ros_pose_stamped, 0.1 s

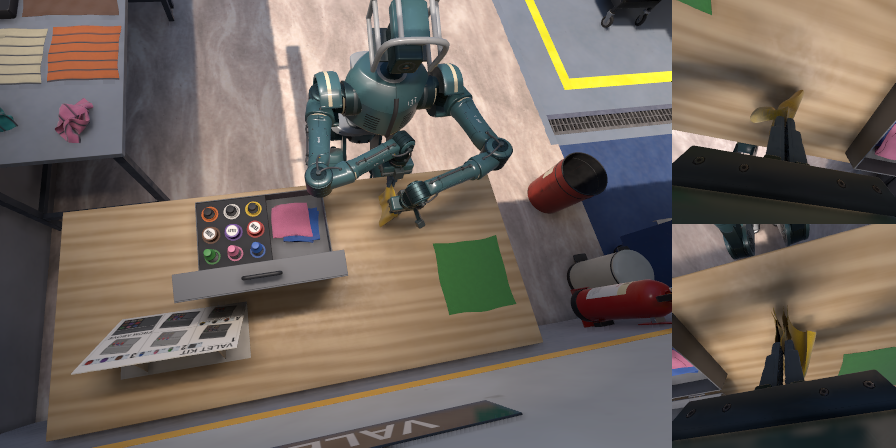R 315 0 155, 24 0 -97, -1 100 0, 5. L 425 -1 158, -10 0 -99, 0 -100 0, 2. Base. Camera 797 -409 1287, -29 15 -94, 17 98 10
right_pose: {position: {x: 0.3154, y: -0.0003, z: 0.1554}, orientation: {x: -0.004, y: 0.993, z: 0.001, w: 0.122}}
right_gripper: {position: 0.0049}
left_pose: {position: {x: 0.4251, y: -0.0005, z: 0.1578}, orientation: {x: 0.999, y: 0.001, z: -0.051, w: 0.000}}
left_gripper: {position: 0.0023}
base: {forward: 0.0000, left: 0.0000, turn_left: 0.000}

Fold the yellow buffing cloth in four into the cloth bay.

right_pose: {position: {x: 0.3153, y: -0.0005, z: 0.1555}, orientation: {x: -0.003, y: 0.993, z: 0.000, w: 0.122}}
right_gripper: {position: 0.0045}
left_pose: {position: {x: 0.4250, y: -0.0007, z: 0.1578}, orientation: {x: 0.999, y: 0.001, z: -0.050, w: 0.000}}
left_gripper: {position: 0.0032}
base: {forward: -0.0007, left: -0.0351, turn_left: 0.001}
